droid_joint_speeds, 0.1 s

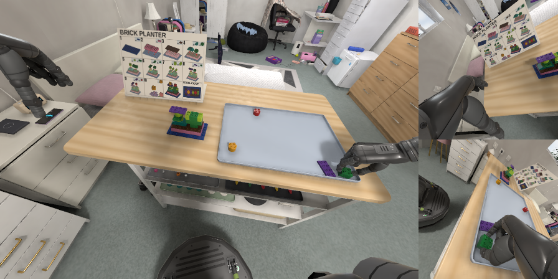R joints 117 113 -103 96 119 -82 -74, 288 -542 25, 0 0 -100, 55 84 0, 13, tips 15 28 124, 15 67 125, 7 44 67, -9 40 59, -21 39 54. L joints 98 50 -43 109 71 -111 46, 496 258 263, 0 0 -100, -100 0 0, 96, tips 15 12 123, 21 -106 124, 4 -106 125, -13 -107 122, -28 -104 102. Torso joints 173. Base. Head -11 40. Camera 163 -18 448, 62 -15 -77, -20 -98 3

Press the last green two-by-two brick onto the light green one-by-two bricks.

[0.00, -0.03, 0.05, -0.02, 0.01, -0.04, 0.04, 1.00, 0.000, 0.000, 0.000, 0.000, 0.000, 0.000, 0.000, 0.000, 0.000, 0.000, 0.000, 0.000, 0.000, 0.000, 0.000, 0.00, 0.00, 0.00, 0.00, 0.00, 0.00, 0.00, 0.00, 0.000, 0.000, 0.000, 0.000, 0.000, 0.000, 0.000, 0.000, 0.000, 0.000, 0.000, 0.000, 0.000, 0.000, 0.000, 0.000, 0.000, 0.000, 0.00, 0.00, 0.00]
